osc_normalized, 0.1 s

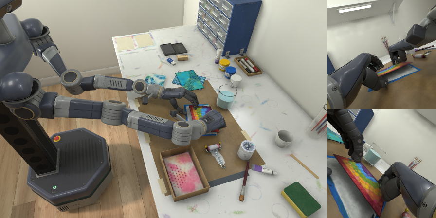R 767 -385 13, 50 18 -85, 80 29 53, 0, tips 21 44 80, 17 49 125, 7 44 74, -10 40 66, -22 39 60. L 684 -292 33, 53 -50 -69, -72 17 -67, 40, tips 15 -20 124, 21 -74 125, 4 -75 125, -13 -75 122, -27 -77 109. Camera 392 -879 728, 19 66 -73, 96 -28 0

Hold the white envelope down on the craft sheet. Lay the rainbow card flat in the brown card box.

[0.002, 0.000, -0.002, 0.000, 0.000, 0.000, 1.00, 0.000, 0.000, 0.000, -0.001, -0.007, -0.006, 0.000, 0.000, 0.000, 0.000, 0.000, 0.000, 0.000, 0.000, 0.000, 0.001, 0.001, 0.027, 0.000, 0.000, 0.000, 0.47, 0.006, -0.042, -0.012, 0.000, 0.020, -0.006, 0.000, 0.010, -0.003, 0.000, 0.000, 0.000, 0.000, 0.000, 0.000]
